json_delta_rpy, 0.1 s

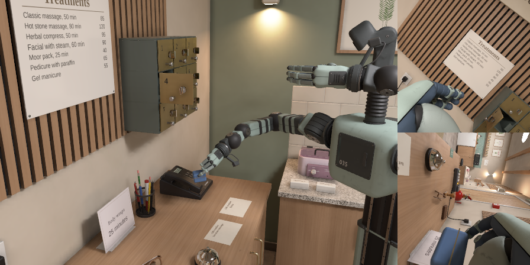R 505 -393 177, 72 -26 -65, 51 83 24, 31, tips 13 9 105, 13 68 105, 5 38 53, -8 36 47. L 412 47 624, -8 -100 3, -100 9 4, 81, tips 13 10 103, 18 -89 104, 3 -89 105, -11 -90 102. Camera 1079 766 726, -42 -86 -28, -90 44 0

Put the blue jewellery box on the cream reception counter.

{"right": {"position": {"x": 2.3, "y": 1.2, "z": -21.1}, "rotation": {"roll": 0.0, "pitch": 0.1, "yaw": 0.4}, "grip": 0.20}}
